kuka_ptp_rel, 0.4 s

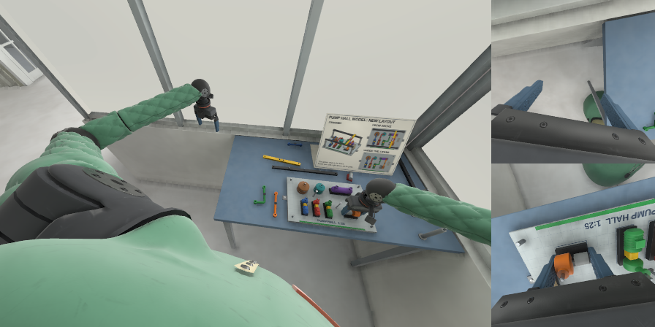R joints 77 52 -111 116 67 -66 -132, 611 -227 35, 0 0 -100, -39 92 0, 55. L joints 19 68 -22 105 70 -94 22, 658 589 169, 0 0 -100, 0 -100 0, 110. Torso joints 801. Base. Camera 128 41 754, 54 31 -78, 50 -86 0

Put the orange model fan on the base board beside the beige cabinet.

R: PTP_REL {A1 -0.34, A2 -0.15, A3 -0.09, A4 -0.26, A5 -0.28, A6 0.21, A7 0.03}
R: GRIP(45.0)
